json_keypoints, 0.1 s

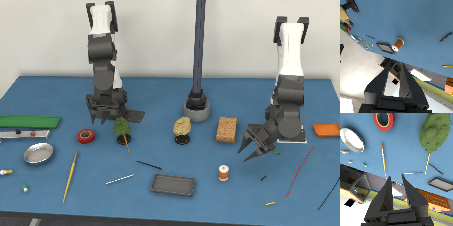R 281 -270 149, 37 -12 -92, -48 83 -30, 28. L 300 202 98, 33 -68 -66, 54 71 -46, 28. Camera 1135 231 897, -76 -23 -61, -24 97 -6
{"right": {"points": [236.6, -255.8, 260.1, 292.2, -289.9, 156.6, 269.4, -250.4, 142.3]}, "left": {"points": [260.5, 283.4, 177.7, 312.7, 219.3, 87.4, 286.6, 185.2, 109.3]}}

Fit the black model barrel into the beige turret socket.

{"right": {"points": [236.6, -255.9, 259.9, 292.2, -290.1, 156.5, 269.4, -250.6, 142.2]}, "left": {"points": [271.6, 256.9, 182.1, 314.6, 193.8, 86.5, 284.8, 161.6, 106.5]}}
